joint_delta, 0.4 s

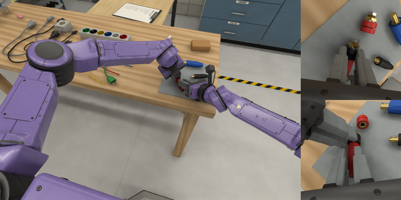R joints 69 34 90 92 36 23 41, 619 17 35, 60 66 -45, 66 -73 -18, 14. L joints 95 22 70 75 72 57 85, 652 56 34, 41 -22 -88, 59 -68 44, 17. Torso joints 672. Camera 106 20 577, 57 16 -81, 28 -96 0

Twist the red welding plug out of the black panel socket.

R520474456459573475472486 L495498497501501499500483 T498
